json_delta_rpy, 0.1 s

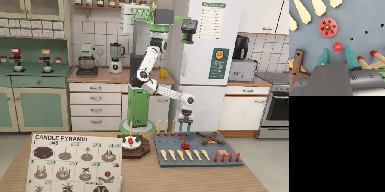R 765 66 87, 23 -12 -96, -46 -89 0, 41. Base. Camera 1908 -623 834, -88 30 -36, 30 95 6

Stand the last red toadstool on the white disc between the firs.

{"arm": {"position": {"x": -0.7, "y": -0.7, "z": -5.0}}}
